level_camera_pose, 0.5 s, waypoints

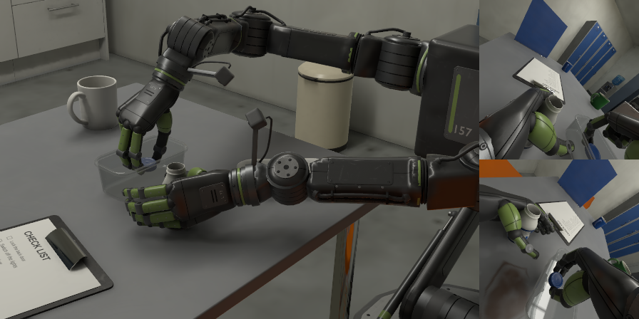R -152 513 1048, -8 99 7, -67 0 -74, 26, tips 15 26 124, 24 67 125, 6 66 125, -10 43 56, -22 42 51. L -132 509 952, -75 27 60, 63 1 78, 75, tips 15 -2 124, 21 -92 125, 4 -92 125, -13 -92 122, -27 -92 108. Camera 562, 1 44 90, 100 -2 0
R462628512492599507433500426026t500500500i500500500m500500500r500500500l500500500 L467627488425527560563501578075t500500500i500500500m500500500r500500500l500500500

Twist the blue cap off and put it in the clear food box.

R462636512492599507433500426011t501519495i498490497m500490496 L472627484425527560563501578076l500498500
